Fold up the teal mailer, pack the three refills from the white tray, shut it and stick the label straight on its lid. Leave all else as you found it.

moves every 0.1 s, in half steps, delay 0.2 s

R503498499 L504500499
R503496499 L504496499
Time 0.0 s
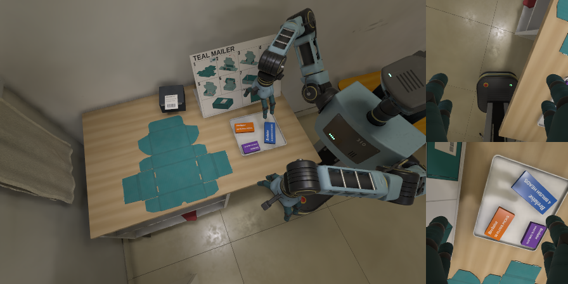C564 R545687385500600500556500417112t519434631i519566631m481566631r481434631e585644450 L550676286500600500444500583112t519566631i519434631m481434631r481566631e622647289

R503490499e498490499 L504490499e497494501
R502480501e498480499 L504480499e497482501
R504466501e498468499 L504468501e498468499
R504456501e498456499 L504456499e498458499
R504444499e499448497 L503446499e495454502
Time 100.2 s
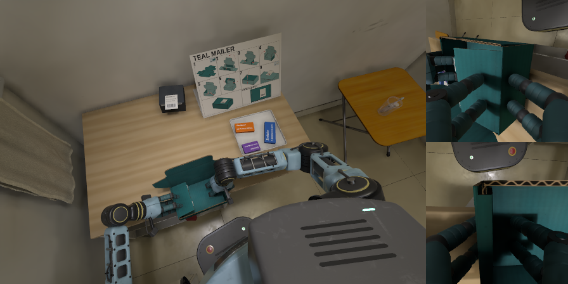C564 R504723304493600498407493463030t519477631i519523631m481524632r481477631e583672318 L461710285561576525430566471027t519521631i519478631m481479631r481521631e440678198

L514518507475500559500
Rt500496501 L514520507477500560500
L513528507478500558500
L513538507476500557500t500499500
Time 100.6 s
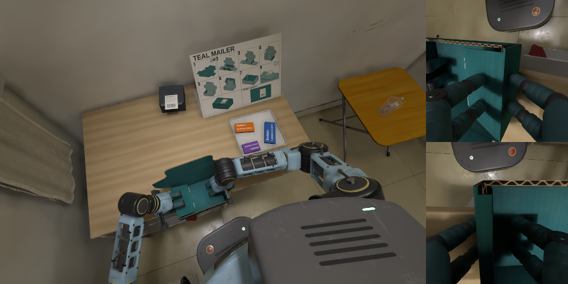C564 R504723304493600498407492463030t519477630i519523631m481523631r481477630e583672318 L463713286533594513414535464027t519522631i519479631m481479631r481521631e437678206

Rm500499500 L509538503479500548500i500501500m500501500r500499500
Rr500498502 L508526503487500531500t500495498i500506498m500507498r500493498
L504514501t500493498i500510497m500511497r500490497
Rm500499499 Lt500492498i500510497m500511497r500489497
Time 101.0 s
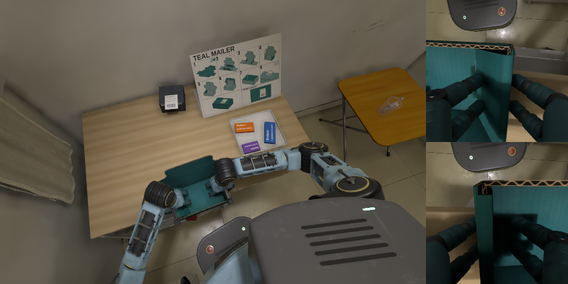C564 R504723304493600497407492463030t519477630i519523631m481523631r481477630e583672318 L464718286504600501408504462027t519522631i519479631m481478631r481522631e438679216

Rt500496502 Lt500492498i500508498m500510497r500489497
Lm500507498
Rm500501500 Lt500492497i500506498m500508497r500489496
L503504499t500491497i500508497m500510496r500486495
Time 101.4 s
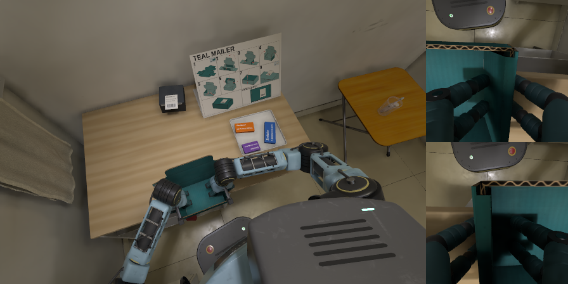C564 R504723304493600498407493463030t519477631i519523631m481522631r481477631e583672318 L463719286499600500408499462018t519519630i519485629m481484630r481518630e438679216

Rr500499501 L501504498t500490497i500510497m500512496r500485495
L499502497t500490497i500511496m500513495r500484494
L496502499t500489497i500512496m500514495r500484494
L494502498t500489496i500514494m500516493r500483493
L495502496t500489496i500515494m500517493r500482493
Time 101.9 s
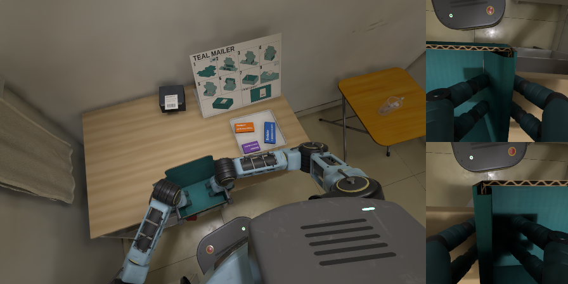C564 R504723304493600498407493463030t519477631i519523631m481523631r481477631e583672318 L463719286500600500408500462016t519518630i519485629m481484630r481517629e438679216

Lt500488495i500516493m500518492r500481492
Li500517492m500519491r500481491
Rr500498501 L498502499t500487495i500519492m500521491r500480491
Li500520491m500522490r500479490
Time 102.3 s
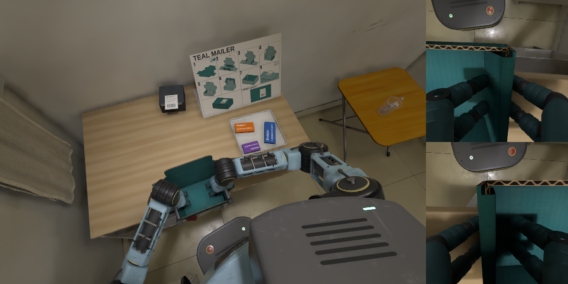C564 R504723304493600498407492463030t519478631i519523631m481523631r481477631e583672318 L462719286500600500408500462015t519517629i519485629m481484629r481516629e437679215

Rt500495501 Lt500486494i500521490m500522489r500478489
Lt500485494i500521490m500523489r500477489
Lt500486494m500521489r500477488
Rr500498501 Lt500486494i500518491m500520490r500477488
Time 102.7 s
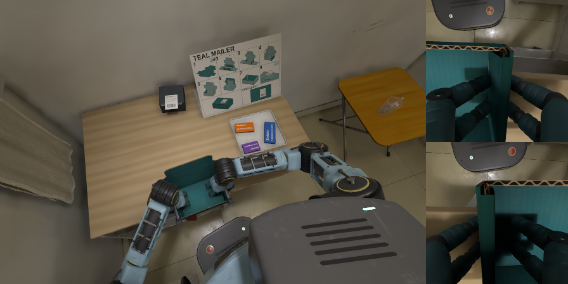C564 R504723304493600498407493463030t519477631i519523631m481523631r481477631e583672318 L462719285500600500408500462004t519512628i519492627m481491627r481511628e437679215

Rt500495502 Lt500485494i500519490m500521489r500476487
Li500520489m500522488r500475486
Lt500484493i500521488m500523487r500474485
Lt500483492i500523487m500524486r500473484
L504504501t500483491i500524486m500525484r500473483
L504510501t500482491i500525485m500526484r500472482
L504518499t500483492i500523486m500525485r500473484
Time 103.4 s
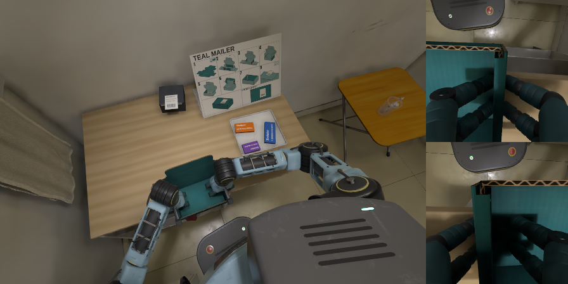C564 R504723304493600497407493463031t519477631i519523631m481523631r481477631e583672318 L462719285500600500408500462003t519511628i519492628m481491628r481510628e437679215

L504524499t500484493i500521488m500523487r500475485
L504530499t500485493m500522487r500476486
L504536499i500522487e511508493
Rt500495501 L504540499t500486493i500521487r500477487e512510491
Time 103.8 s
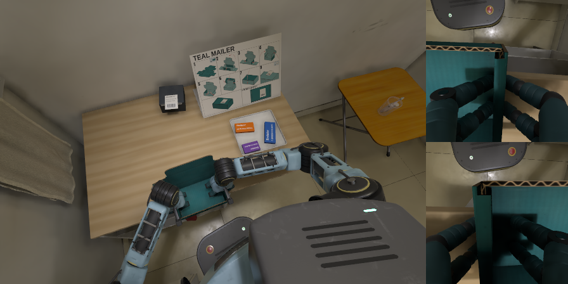C564 R504723303493600498407492463030t518477631i519523631m481523631r481477631e583672318 L462720285500600500408500462003t519511628i519492627m481491628r481510628e437679215

Lt500486494i500521488m500522488
Lm500521488r500477488
R499502504500500500500 L499502504500500500500i500520489
hold
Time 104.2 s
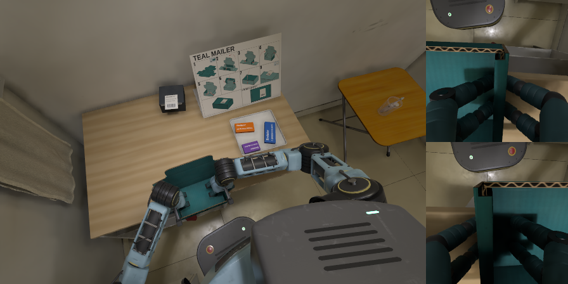C564 R504723303493600498407492463030t518477631i519523631m481523631r481477631e583672318 L462720285499600501408500462003t519511627i519492627m481491627r481510627e438679215

hold
Rt500495501r500499501
hold
hold
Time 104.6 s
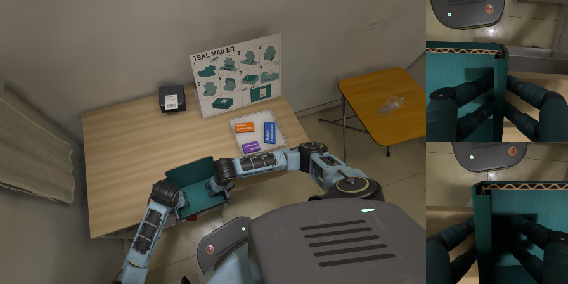C564 R504723304493600498407493463033t519475632i519523631m481523631r481476632e582672319 L462720286499600501408500462003t519511628i519492627m481491628r481510628e438680215

Rt500498501
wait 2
Rt500499500r500501500
R502492501t500499500
R502462501t499500500 L503506497498500499500
R505432504497498501500t500501500r500501499 L504506495497500497500t500487494r500478488
R511412510t500502499
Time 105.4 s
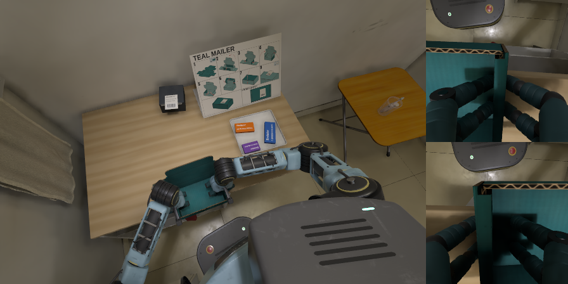C564 R504722304493600498407493463033t519474632i519523631m481523631r481476632e583672319 L462720286499600501408500462003t519511628i519492627m481491628r481510628e438680215

R522412521497498501500t500502499 L504506501
R539422541 L503506516
R556436564499498502500t500501500 L504506537
R575454590500498500500 L503506563500498500500
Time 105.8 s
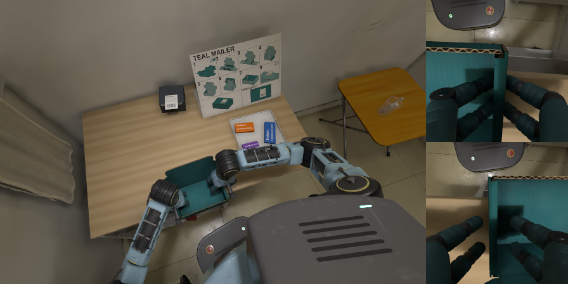C564 R506708307492600496408491462031t518476631i519523631m481523631r481477631e585668322 L462720286500600500408500462003t519511628i519492627m481491628r481510628e438680215

R584468610501496498500 L503506582
R586478623501496496500 L502506592500496500500
R581488630503496492500 L500506597
R576494635505496491500 L500506597500496500500
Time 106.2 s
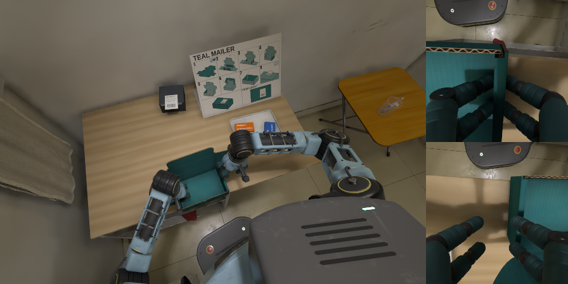C564 R519702322492600496408491461031t518477631i519523631m481523631r481477631e598660325 L462720297500600499408500461003t519511628i519492627m481491628r481510628e440680226

R570500639505496491500 L500506597
R567504642506496489500 L500506597500496500500
R558504626505496491500 L500506596
R540502586 L500506596
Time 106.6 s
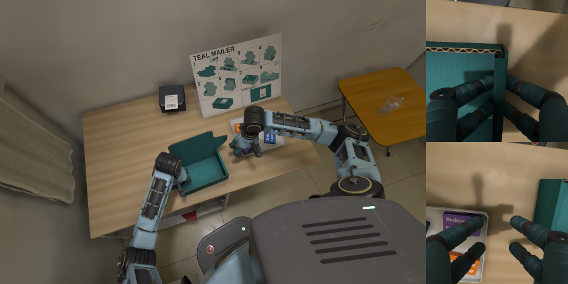C564 R530701344497600498409496458031t518477631i519523631m481523631r481477631e606653326 L462720313500600499409500459003t519511628i519492627m481491628r481510628e444677240

L500504585503498499500
L499504557
hold
hold
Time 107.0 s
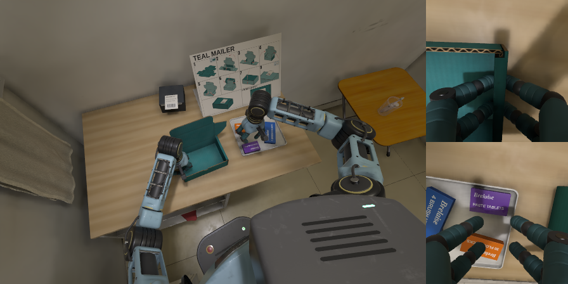C564 R536702355499600499410499457031t518477631i519523631m481523631r481477631e607651327 L462720326500600499409500458003t519511628i519492627m481491628r481510628e448673252

L500506500500500500500
R499500497501500498500
hold
hold
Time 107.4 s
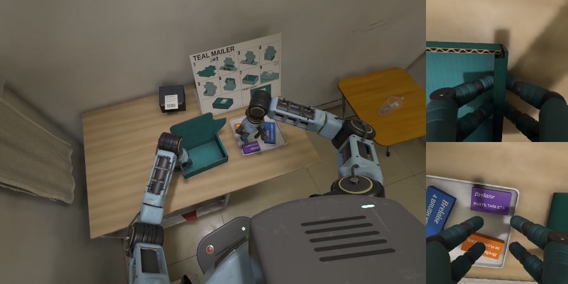C564 R536702355499600499410499457031t518477631i519523631m481523631r481477631e607651327 L462720328500600500409500458003t519511628i519492627m481491628r481510628e449672253

hold
B496494508
B487483522
B477470537
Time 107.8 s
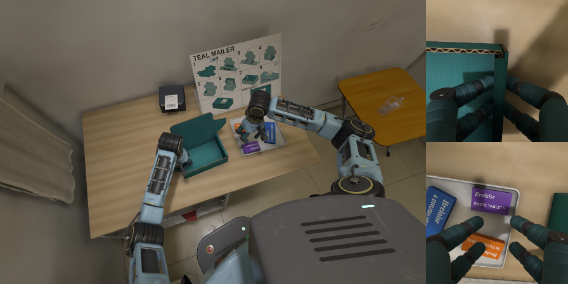C564 R535702355500600499410500457031t518477631i519523631m481523631r481477631e607651328 L462720327500600500410500457003t519511628i519492627m481491628r481510628e449672252

B472462546
B473463546
B479471536
B488484519
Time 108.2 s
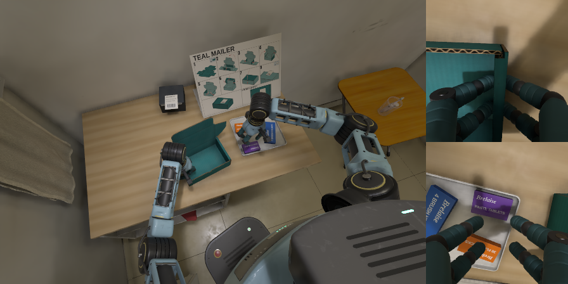C564 R538701352500600500416500446031t518477631i519523631m481523631r481477631e612651334 L469719315500600500416500446003t519511628i519492628m481491628r481510628e464672240

L489506500
hold
hold
hold
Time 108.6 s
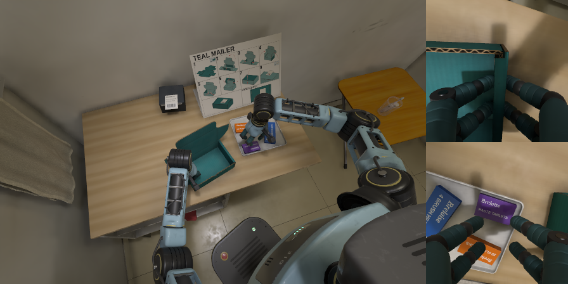C564 R538702352500600499418500443031t518477631i519523631m481523631r481477631e612651336 L470720313500600500417500444003t519511628i519492628m481491628r481510628e469672237

hold
hold
hold
L496506494500500500500t500488495i500519489m500520489r500481490
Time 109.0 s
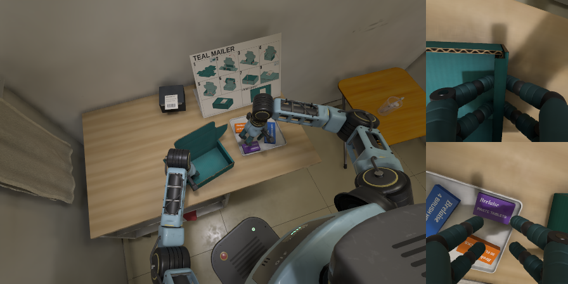C564 R538702352500600499418500443031t518477631i519523631m481523631r481477631e613651336 L470720313500600500417500444003t519511628i519492627m481491628r481510628e469672237

L492510493t500495498i500509496m500509496r500491496
Lt500501500i500499500m500499500r500501500
Lt500503500i500498500m500498500r500503500
L494510494t500505500i500496500m500496500r500505500
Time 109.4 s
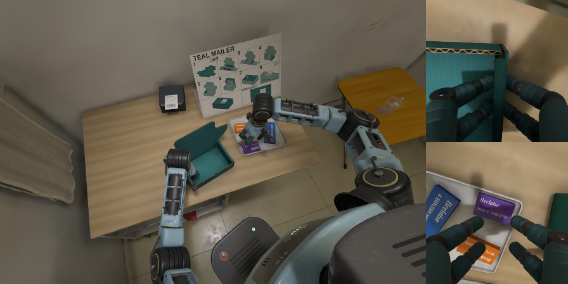C564 R539702352500600499418500443031t518477631i519523631m481523631r481477631e613651336 L470720313500600500417500444005t519512628i519490628m481489628r481511628e469672237

hold
hold
hold
Lt500503502i500494502m500495502r500504502
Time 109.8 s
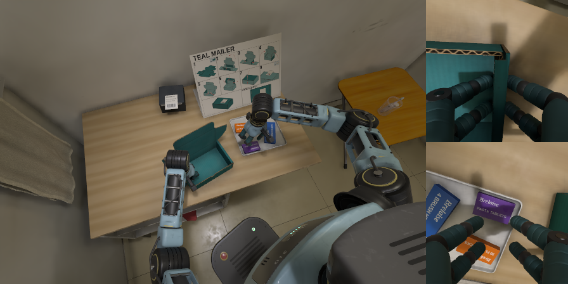C564 R538702352500600499418500443031t518477631i519523631m481523631r481477631e613651336 L469721313500600500417500444013t519516628i519487628m481486628r481515628e469672236

Lt500505502i500493502m500493502r500506502
Li500492503r500506503
Lt500504502m500495502r500505502
Lt500502501i500496501
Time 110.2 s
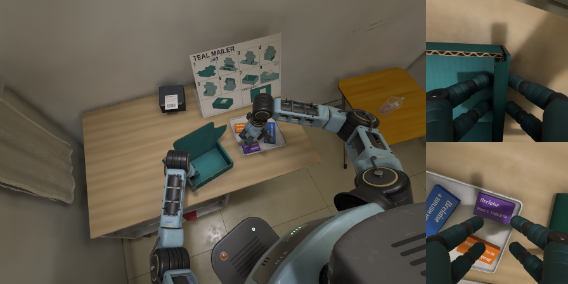C564 R538702352500600499418500443031t518477631i519523631m481523631r481477631e613651336 L469721313500600500417500444023t519520630i519481630m481481630r481520630e469672236

L499500496m500498501
L498500493t500501500
Lm500499500
hold
Lr500501500
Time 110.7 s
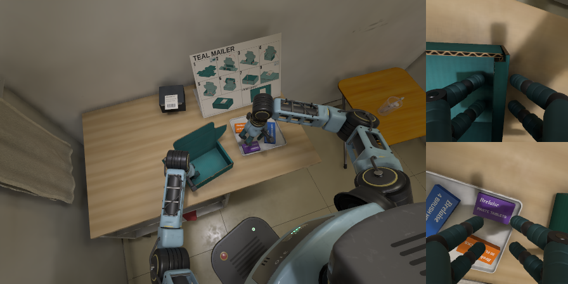C564 R538702352500600499418500443031t518477631i519523631m481523631r481477631e613651336 L469721312500600500417500444029t519523631i519477631m481478631r481522631e469672236

hold
hold
R518498510500524500500t500488500i500512500m500512500r500488500 L499462502502504501500
R538498524502550501500t500485500i500515500m500515500r500485500 L496428505502506501500
R576498550502572501500 L492404506503508499500
